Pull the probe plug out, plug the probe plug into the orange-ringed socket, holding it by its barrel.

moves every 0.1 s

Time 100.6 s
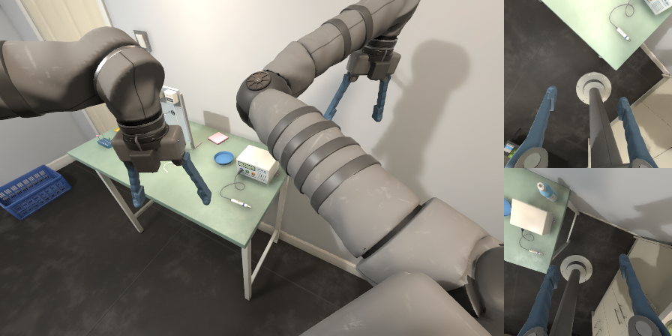C543 R570574380500600500600500505124e506540337 L459587319500600500600500505124e390518272

R500500500500500500491
R497505502501491500500 L495500497
R493512505502478499476 L486500493
R486522508503459498500 L472500487
R479530512503444496485 L459500481
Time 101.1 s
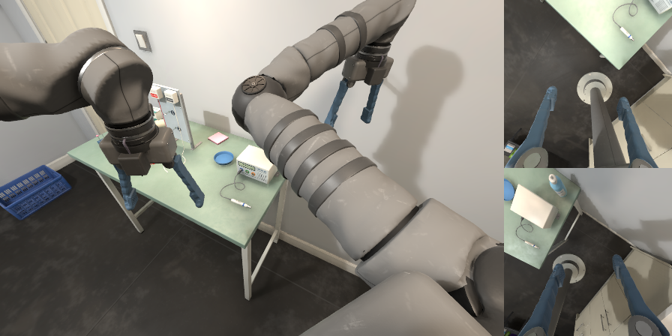C543 R567578382501600502595499531095e503541336 L454587316500600500600500505124e387518270

R474534514503433494500 L455500479
R470535515503427493485 L459500480
R467534514503425492500 L471500486
R465533514503425491484 L484500492
R463530514502426490500e475536479
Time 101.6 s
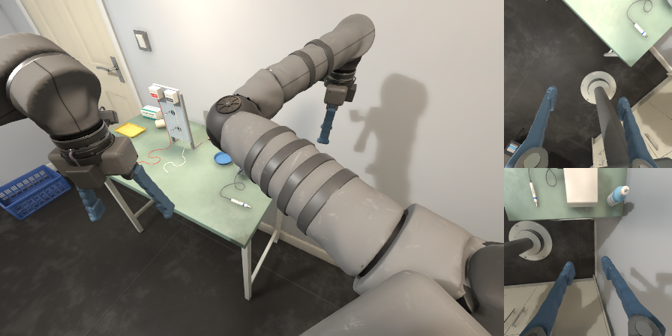C543 R555591388505599509525490596056e493547328 L442587310500600500600500505124e376519258

R463527513502428489500e484562484
R468523511501439490500e495573490
R478515507501460493500e504562496 L500500500
R488507504500479497500e510545501
Re514533504
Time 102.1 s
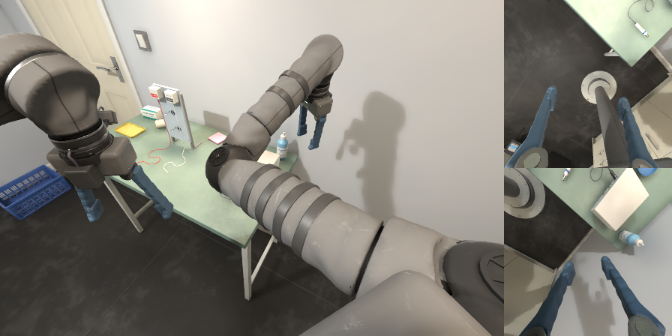C543 R545598391508599514461490592056e490569324 L441587310500600500600500505124e376518258

R495503502500491499485e512526503
R485509505500473495500e501522494
R476514507499458492500e496523487
R478512506499463493500e499524490
R486508503500477496500e507525496
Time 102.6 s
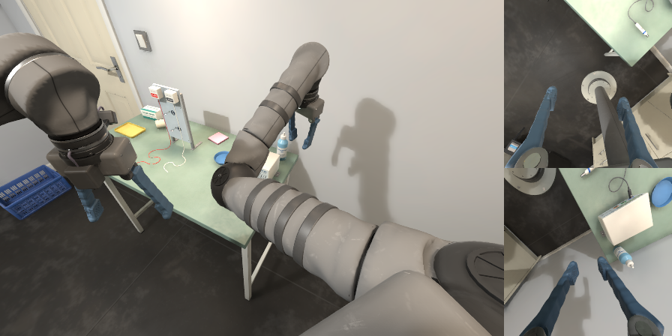C543 R539602392510598517430495571041e492579322 L441587310500600500600500505124e376518258

R495503501e513523501
R496502501500494499490e512519502
R487507504499477495500
R473513507499456490500e498520487
R462518509498438485500e500529483
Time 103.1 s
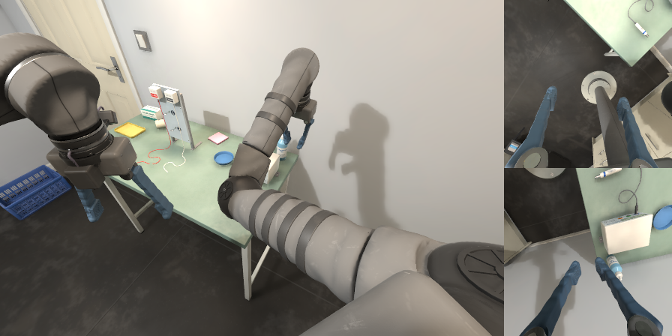C543 R534604394511598519411500546031e494587321 L441587310500600500600500505124e376518258

R457520510497430482500e506536482
R456521510496427480500e511538485
R455521509495427479500e513535486
R454521509495427479500e511530487
R454521508494428478500e509525487
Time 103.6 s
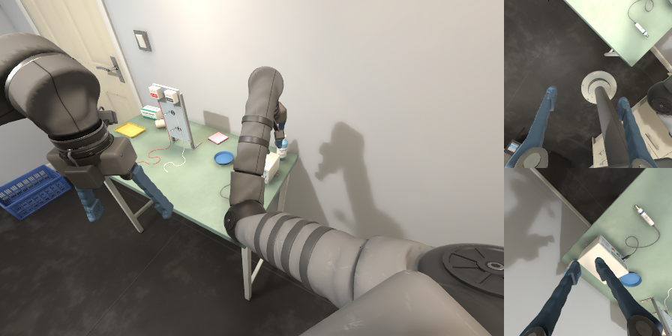C543 R516612397515595527416527452031e497600315 L441587310500600500600500505124e376518258

R455521508493428477500e510522489
R455522507493428475500e507519489
R456523507493429474500e511519492
R456525506492429473500e513518494
R458527506491430472500e512517495
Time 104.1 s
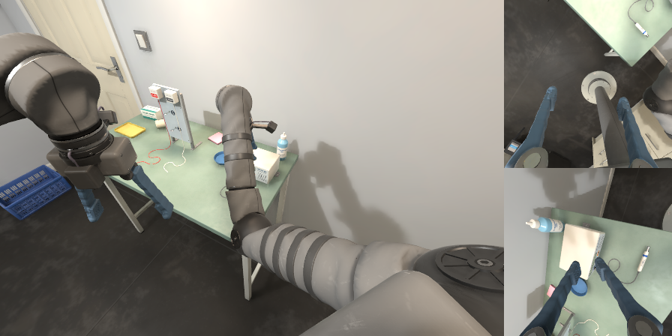C543 R499621400519592534504534406031e501608311 L441587310500600500600500505124e376518258

R462529505491433472500e515516497
R470525503492445477500e517514500
R480521502494459482500e516512501
R487516501496470487500e514509501
R489513502497475490500e523509509
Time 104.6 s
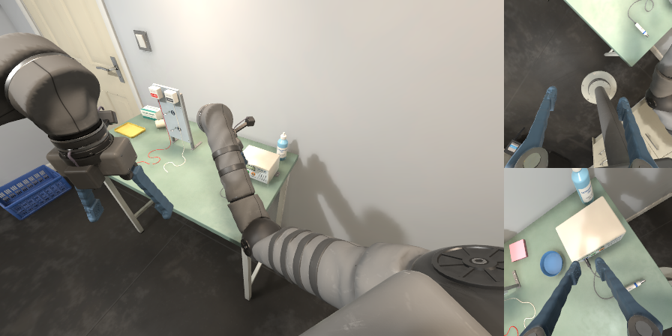C543 R488630401522589539569514429031e507613311 L441587310500600500600500505124e376518258

R489512501497477490500e547507526
R491515501496476489500e560503537
R494518499495477489500e559498536
R498515498496483492500e541497524
hold
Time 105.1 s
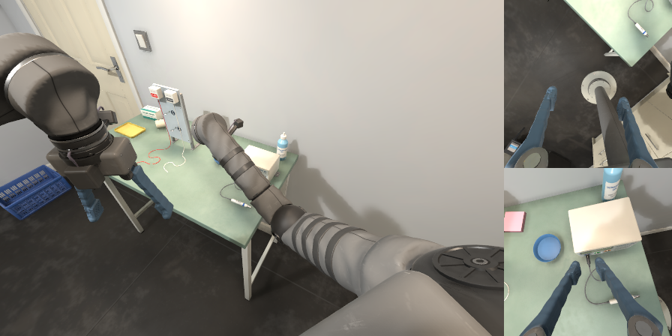C543 R485635401523588542588500452031e524614322 L441587310500600500600500505124e376518258

hold
hold
hold
R500502501500500500495
R501514504
R502527506499500500493
